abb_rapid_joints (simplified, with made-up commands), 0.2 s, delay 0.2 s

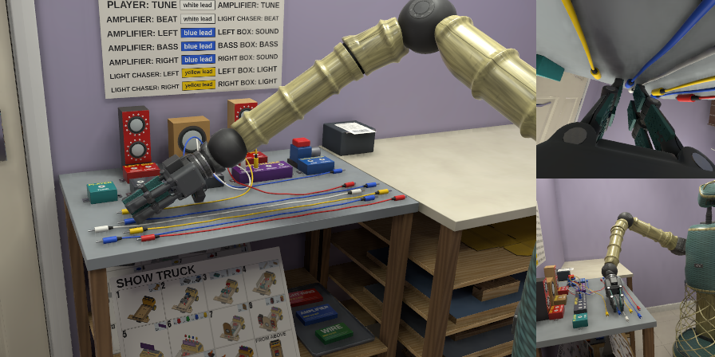R joints 121 22 31 87 58 -22 59, 952 -27 35, 46 75 -47, -85 53 0, 20. Torso joints 525. Base. Camera 131 739 503, 51 -79 -34, -83 -55 3
MoveAbsJ [121.1,22.3,30.8,86.9,58.3,-21.8,59.0], v10, fine, tool0;
g_MoveTo 19.5;
Set_torso [525.3];
Set_base [0.0,0.0,0.0];

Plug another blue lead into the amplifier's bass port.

MoveAbsJ [120.5,22.4,31.1,86.8,58.4,-21.5,58.5], v20, fine, tool0;
